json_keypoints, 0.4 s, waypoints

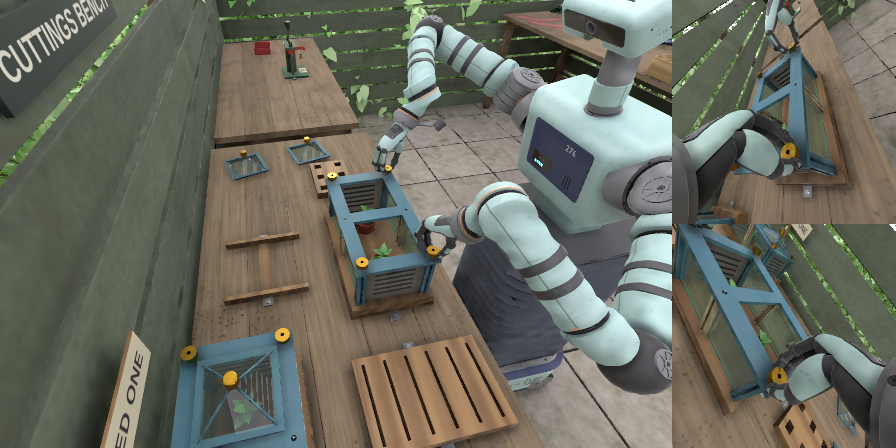R 479 -150 169, 0 0 -100, 93 36 0, 18, tips 13 24 104, 21 54 106, 5 54 105. L 479 152 169, 0 0 -100, -52 85 0, 18, tips 13 -25 104, 20 -55 105, 6 -55 106. Base. Camera 766 566 690, -14 -71 -69, -98 21 -1
{"right": {"points": [478.6, -150.6, 289.3, 461.2, -157.1, 169.3, 496.6, -143.4, 169.4], "thumb": [12.5, 23.5, 104.4], "index": [20.6, 54.0, 105.5], "middle": [5.1, 54.0, 104.7]}, "left": {"points": [479.4, 151.8, 289.5, 469.2, 167.6, 169.5, 488.7, 135.4, 169.5], "thumb": [13.2, -24.9, 104.4], "index": [19.8, -54.8, 105.4], "middle": [5.9, -55.4, 105.6]}, "base": [0.0, 0.0, 0.000]}

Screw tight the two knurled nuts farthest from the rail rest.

{"right": {"points": [478.5, -150.6, 289.5, 468.3, -154.4, 169.4, 489.2, -146.2, 169.5], "thumb": [12.7, 30.6, 102.5], "index": [19.7, 48.8, 103.8], "middle": [5.1, 52.5, 103.9]}, "left": {"points": [480.1, 153.1, 290.1, 473.7, 162.6, 170.1, 485.5, 143.2, 170.1], "thumb": [14.0, -34.5, 101.7], "index": [19.0, -50.2, 104.3], "middle": [5.6, -49.6, 103.6]}, "base": [0.0, 0.0, -0.001]}
